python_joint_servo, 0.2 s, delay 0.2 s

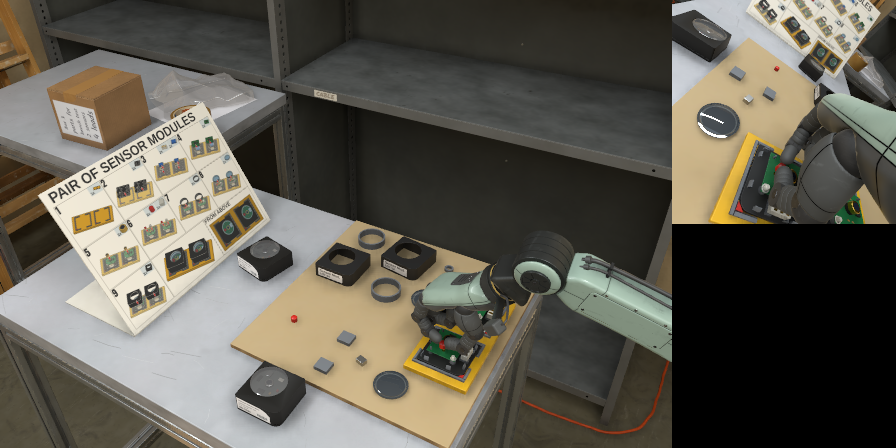R joints 6 -8 115 -10 -69 15, 529 -59 48, 3 -1 -100, 94 -35 4, 0, tips 22 43 129, 24 67 131, 8 54 76, -14 51 67. Torso joints 832. Base. Camera 416 696 829, 30 -76 -58, -94 -34 -3
arm.servo_j([0.100, -0.131, 2.004, -0.170, -1.212, 0.260])
arm.gripper.move(0.000)
arm.move_thumb(0.022, 0.043, 0.129)
arm.move_index(0.024, 0.067, 0.131)
arm.move_middle(0.008, 0.054, 0.076)
arm.move_ring(-0.014, 0.051, 0.067)
torso.move(0.832)
base.move(0.000, 0.000, 0.000)

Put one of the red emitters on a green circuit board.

arm.servo_j([0.100, -0.135, 2.000, -0.170, -1.205, 0.261])
arm.move_thumb(0.023, 0.049, 0.126)
arm.move_index(0.026, 0.062, 0.128)
arm.move_ring(-0.014, 0.051, 0.068)
